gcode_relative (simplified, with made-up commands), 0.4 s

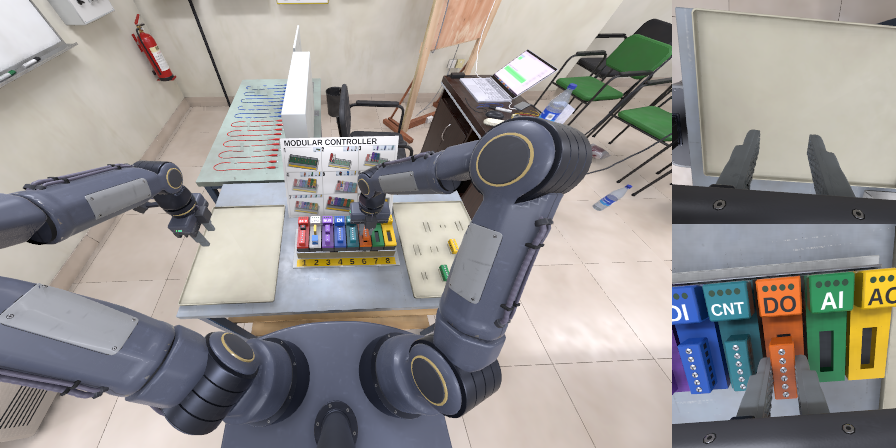R 450 -115 118, 0 0 -100, 0 -100 0, 19. L 412 358 180, 0 0 -100, 100 0 0, 42. Base. Head -2 54. Camera 46 -2 730, 58 -2 -81, -4 -100 0

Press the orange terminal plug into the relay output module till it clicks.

T1 G91 G1 X1.0 Y-1.3 Z-1.9 A0.0 B0.0 C-0.3 S0.0
